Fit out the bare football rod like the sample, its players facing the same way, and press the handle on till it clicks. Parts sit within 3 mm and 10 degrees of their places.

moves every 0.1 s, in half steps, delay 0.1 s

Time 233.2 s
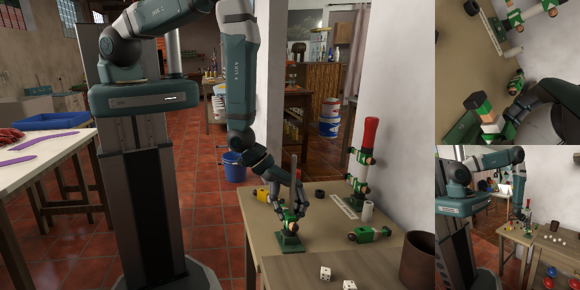C519 R542598387502592461600500507017t515531624i521563625m504563625e506460405

R499500498t500508498i500495499m500497499
Rt500501500i499500500m501500500
Rt500498500i500502500m500502500
Rt500496500i500504500m500504500
Rt500492500i500508500m500508500
R500500500t500492500i500508500
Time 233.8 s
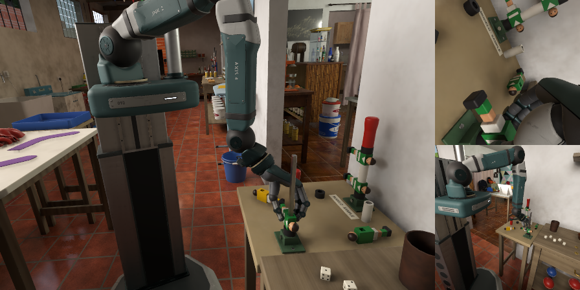C519 R542598387502592461600501507025t515527624i521567626m504567626e506460405

Rt500495500i500504500m500504500
hold
hold
hold
R500492509
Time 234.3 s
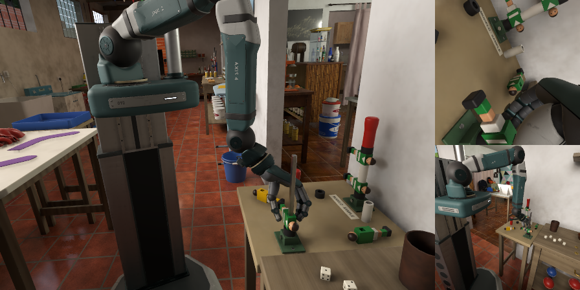C519 R542598387502592461600501507035t515522624i521571626m504572626e506460405

R498478523500496500500
R506464539504494498500
R521454550509498495500
R533460544514508493500
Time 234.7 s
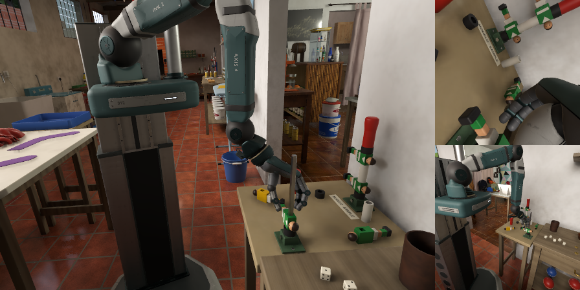C519 R545590395505593464600498509035t515522624i521571626m504572626e506453411

R544480525520516490500
R552494510523522488500
R554500504525526487500
R551500503523524488500
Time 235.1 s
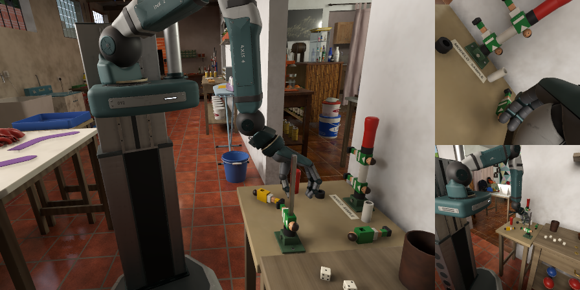C519 R555588399508597479599490493035t515522624i521571626m504572626e506452414

R551500503523524488500
R551500503523524488500
R548502502523524488500
R548500502525524487500
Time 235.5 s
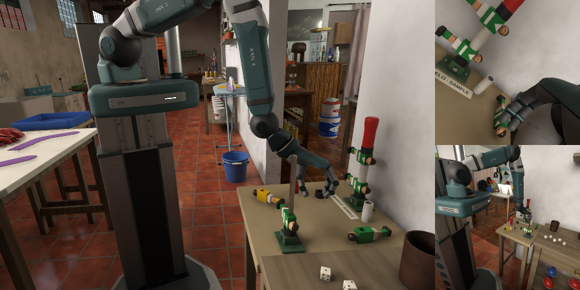C519 R567588400514599495595485472035t515522624i521571626m504572626e508456414

R551500503525524487500
R550502502523522488500
R548502502524522490500
R548502502526524489500
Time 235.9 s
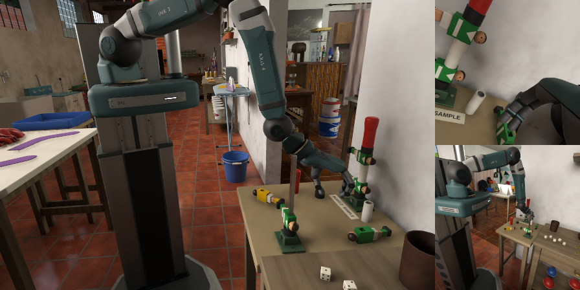C519 R578589401523597510587485453035t515522624i521571626m504572626e510460415

R548500502525524487500
R548502502525522487500
R548502502526522489500
R548504502526522489500
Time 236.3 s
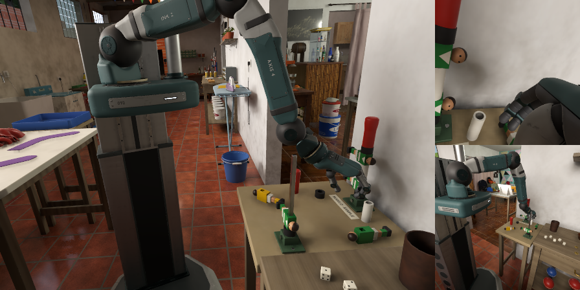C519 R589589403534591524576489436035t515522624i521571626m504572626e512466416

R550502502525522487500
R546502502524520490500
R541502502522518491500
R532500502518514491500
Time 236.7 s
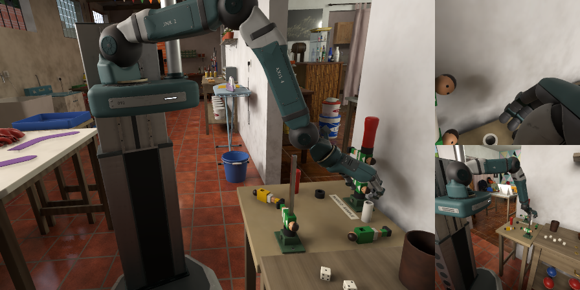C519 R600589404545583534564497423035t515522624i521571626m504572626e514472417

R521502501512510494500
R513500498507506496500
hold
hold
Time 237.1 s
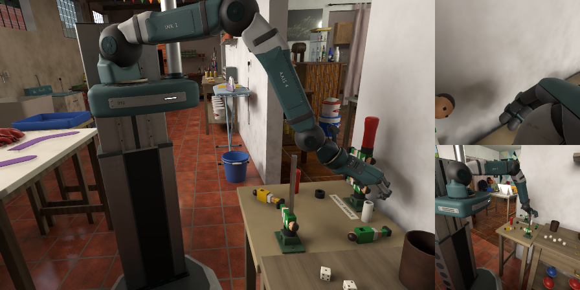C519 R604589404549579537560500420035t515522624i521571626m504572626e514475417

hold
R500520500
R500540500
R498550501
R498550501
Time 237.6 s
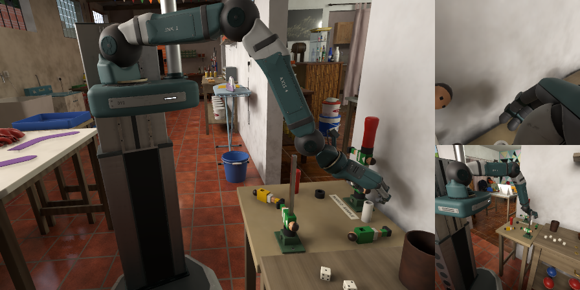C519 R604595404549579537560500420035t515522624i521571626m504572626e515481417

R500544500
R500532500
R499516498
hold
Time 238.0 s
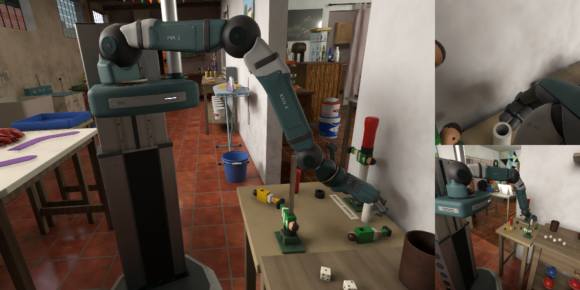C519 R604604404549579537560500420035t515522624i521571626m504572626e515488417

hold
hold
Rt500506500i500494500m500494500
hold
Ri500494500m500494500
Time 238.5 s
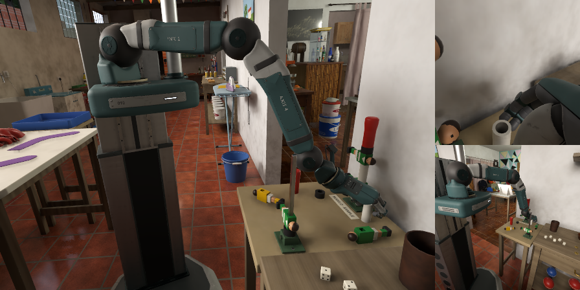C519 R604604404549579537560500420030t515524624i521569626m504569626e515488417

Rt500505500i500494500m500494500
Rt500504500i500494500m500494500
Rt500504500i500494500m500494500
Rt500503499i500497499m500499499
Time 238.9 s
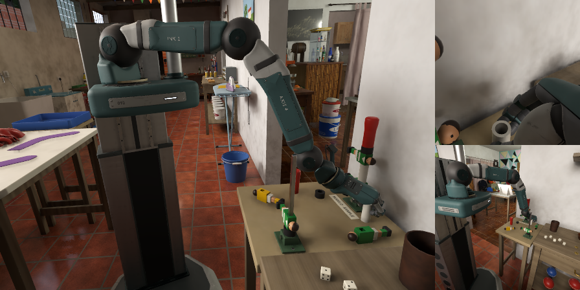C519 R604604404549579537560500420019t515528625i521563626m504563626e515488417

Rt501511497i499494498m500498498
Rt502518494i499490496m501496497
Rt502519494i499489496m501494498
R500488500t502519494i499487496m501493498
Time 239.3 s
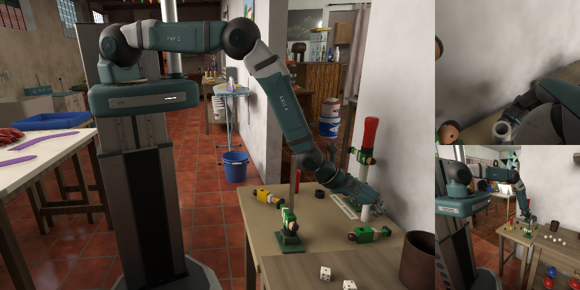C519 R604604404549579537560500420017t515530624i521562626m504562625e515488417

R500466500
R490442498500502500500
R476422492
R460412487500504500500
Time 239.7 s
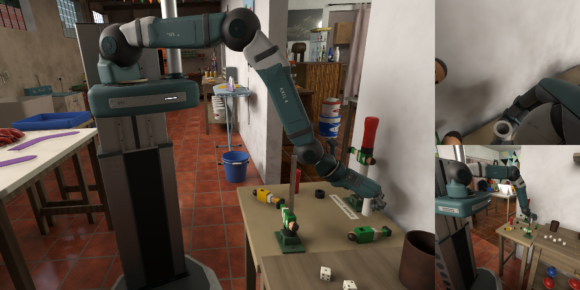C519 R602595403550579536560500420016t515530624i521561626m504562626e514476416

R446412482501506502500
R437416482501506502500
R435416482500506500500
R436416481500506500500
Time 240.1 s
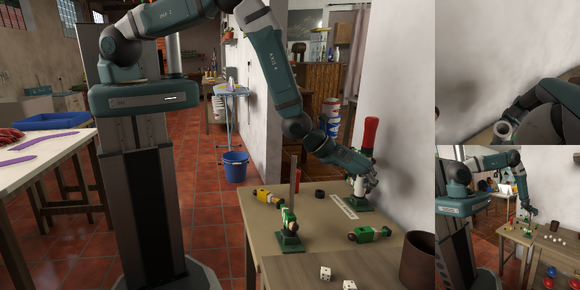C519 R590576399551579534556500417016t515530624i521561626m504562626e507454414

R436416481501508502500
R436416481501508502500
R436416481500508500500
R434418480500508500500
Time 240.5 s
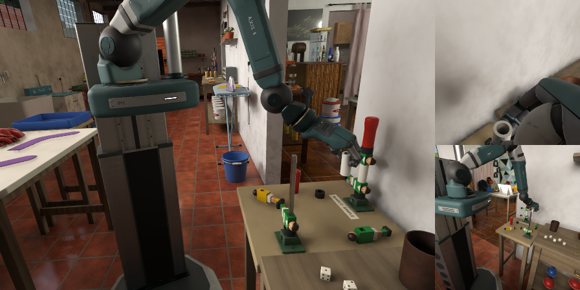C519 R576557395553579532551500414016t515530624i521561626m504562626e496435414

R431420479501508502500
R427426476501510502500
R419434474500512500500
R417452473500512500500
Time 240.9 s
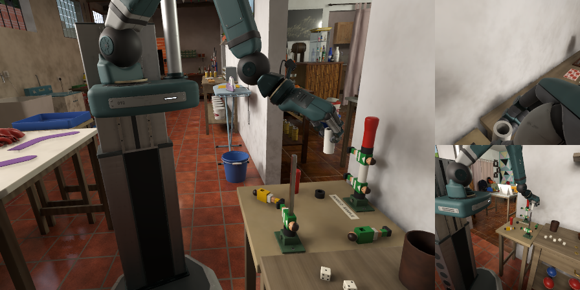C519 R561540390555579528545500411016t515530624i521561626m504562626e479420415

R418474474500512500500
R430492477501512502500
R451502482501508502500
R472504489498504501500
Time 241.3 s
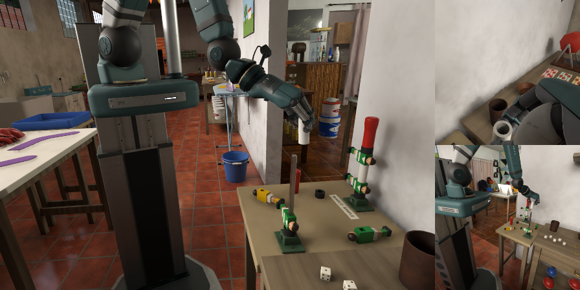C519 R545535385557579523536500407016t515530624i521561626m504562626e471415415

R488502495
hold
hold
R502506499499498503500
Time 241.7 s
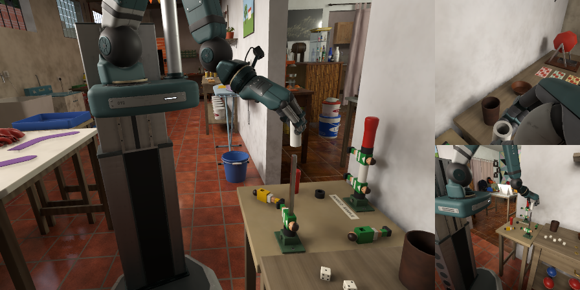C519 R542536384557579521536500407016t515530624i521561626m504562626e471415415

R502510499496494506500
R502512499493492508500
R502514499493492508500t501518494
R502518499495494507500
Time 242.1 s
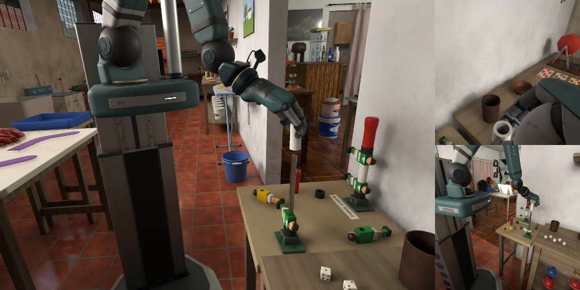C519 R542539383552583521540498409016t515530624i521561626m504562626e472416414

R502520499497496504500
R500520500
R500518500
R500510500
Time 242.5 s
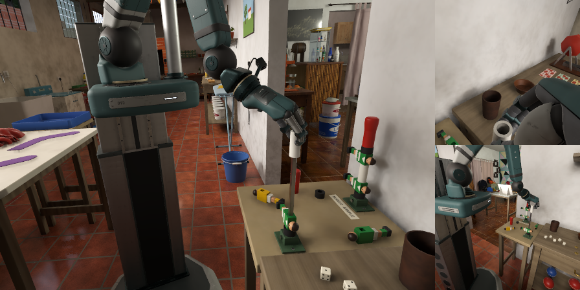C519 R543543383550584521542498409016t515530624i521561626m504562626e476418412

hold
hold
R498518501
R500540500
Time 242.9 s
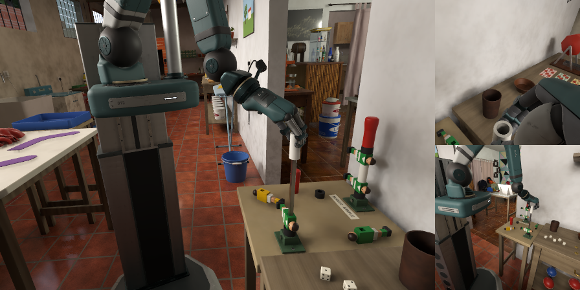C519 R542545384550584521542497409016t515530624i521561626m504562626e477420411

R502560499
R500572500
R498578501
R499580498
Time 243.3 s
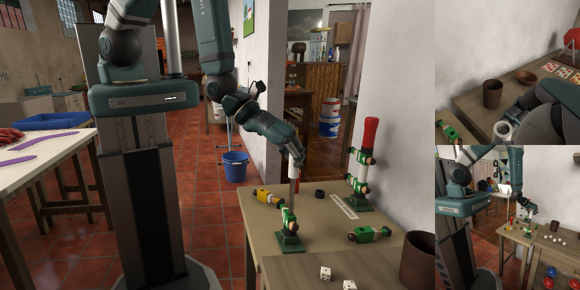C519 R543560384550584521542498409016t515530624i521561626m504562626e488431405

R499580498
R497578499
R498568501
R500554500
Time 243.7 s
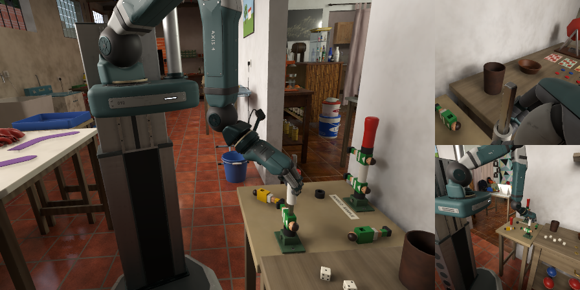C519 R543577384550584521542498409016t515530624i521561626m504562626e497447400

R499538498
R497524499
hold
R500502500
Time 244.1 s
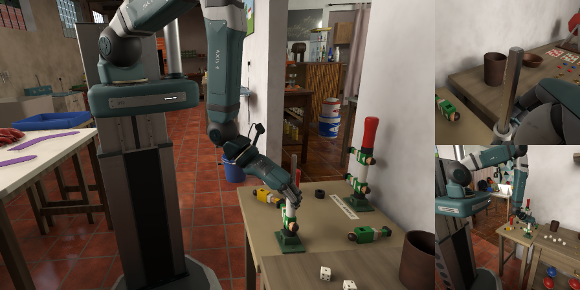C519 R542582384550584521542497409016t515530624i521561626m504562626e500453398

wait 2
R500500500t502513497i500490497m500495498
Rt500504499i500497499m500498499
R500498500t500499500i500501500m500501500
Rt500497500i499503500m500504500
R500498500t500496500i499505500m500505500
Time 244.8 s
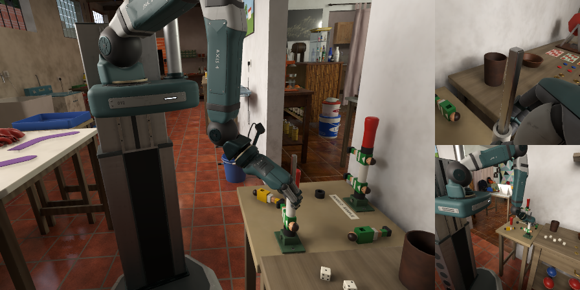C519 R542582384550584521542498409020t515528624i521563626m504563626e500452398

R500492500t500483500i500519499m500518499
R505474502500498500500t500475500i500527499m500523500
R513454504t500480500i501522500m500521500
R531438509500494500500i500511500
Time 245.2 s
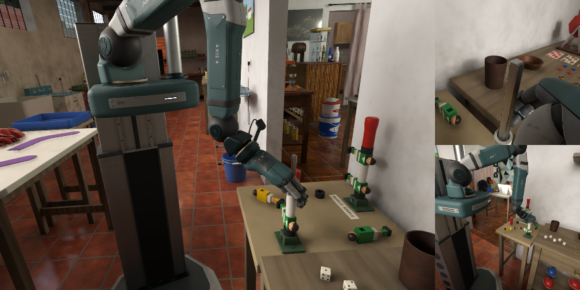C519 R544577384550584521543498410064t515507625i521587626m504585626e498447400

R552434514499490503500
R579454514500486509500
R599482510502482517500
R607510504501480524500
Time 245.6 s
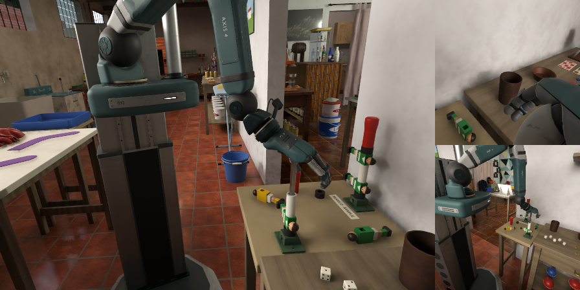C519 R560567387542587526552501415071t515504624i521590626m504589626e496439407

R605532499500480527500
R598548495500480527500
R594558495500482527500
R588566496502482526500
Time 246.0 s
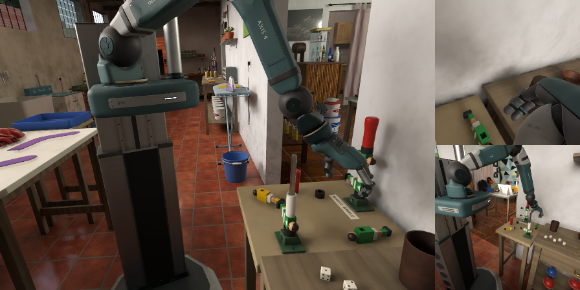C519 R581577386518593532563514423071t515504624i521590626m504590626e505453408

R582572494501484524500
R573570494501486520500
R561564496501488515500
R543550496501492511500
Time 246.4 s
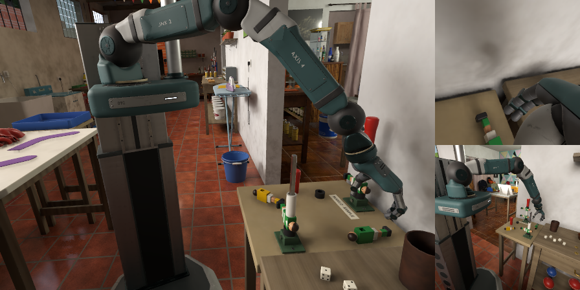C519 R597592386499594534568526431071t515504624i521590626m504590626e512478408

R528532497501494506500
R513516498
hold
hold
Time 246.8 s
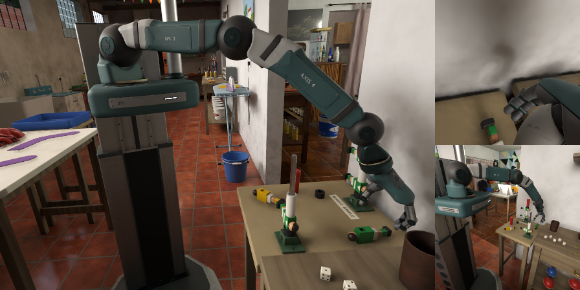C519 R601596386495594534569528433071t515504624i521590626m504590626e513488409

hold
R500520500
R500542500
R500550504499498498500
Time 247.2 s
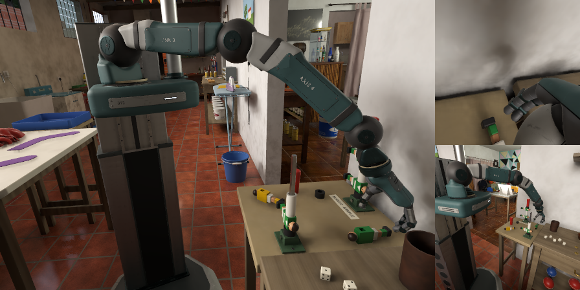C519 R601601386495594534569528433071t515504624i521590626m504590626e513493409

R500546509497496499500
R497528517498492501500
R497508520496490502500
R497498520496488502500
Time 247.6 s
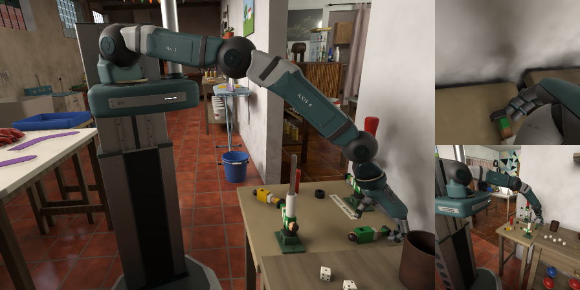C519 R600607389493594532572527437071t515504624i521590626m504590626e513499410

R496498518496488502500
R494500514496488502500
R496498513496488502500
R494498514496488502500
